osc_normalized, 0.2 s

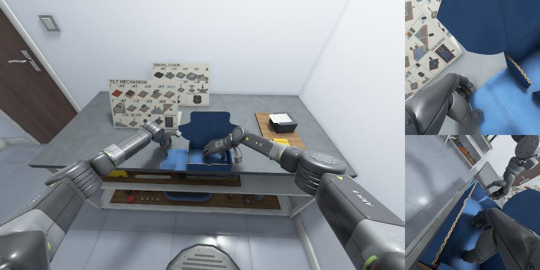R 559 -27 778, 17 2 -98, -1 100 2, 65, tips 14 5 124, 21 85 125, 4 84 125, -13 86 122, -27 88 109. L 587 231 780, -20 -1 -98, -98 -4 21, 43, tips 15 -18 124, 21 -76 125, 4 -76 126, -12 -76 122, -27 -78 109. Base. Head 4 45. Camera 78 7 1440, 70 4 -72, 6 -100 0

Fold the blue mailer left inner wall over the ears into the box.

[0.002, 0.000, -0.003, 0.000, 0.000, 0.000, -0.42, 0.007, 0.005, 0.001, -0.007, 0.003, -0.001, 0.000, 0.000, 0.000, 0.000, 0.000, 0.000, 0.000, 0.000, 0.000, -0.104, -0.002, 0.002, 0.000, 0.000, 0.000, 0.11, 0.000, 0.000, 0.000, 0.000, 0.000, 0.000, 0.000, 0.000, 0.000, 0.000, 0.000, 0.000, 0.000, 0.000, 0.000, 0.000, 0.000, 0.000, 0.000, 0.000]
